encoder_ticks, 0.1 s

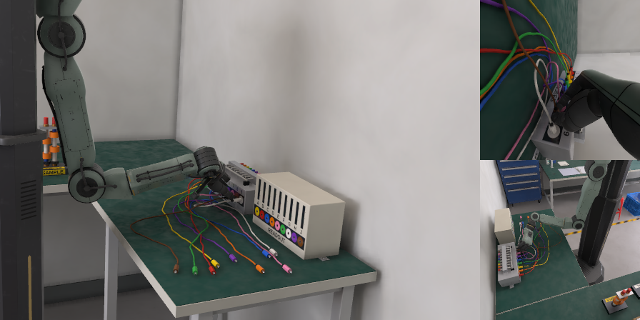R joints 40 4 103 51 -75 -119, 587 -210 53, 69 -30 -66, 43 90 4, 0, tips 20 44 148, 22 68 150, 8 54 76, -14 52 67. Torso joints 639. Base. Camera -918 -1265 663, 80 54 -26, 58 -81 8
2502,2092,3223,2627,1193,689,0,20,44,148,22,68,150,8,54,76,-14,52,67,639,0,0,2048

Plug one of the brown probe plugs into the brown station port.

2502,2095,3219,2628,1195,687,0,25,75,135,29,35,134,8,54,75,-14,52,67,640,0,0,2048
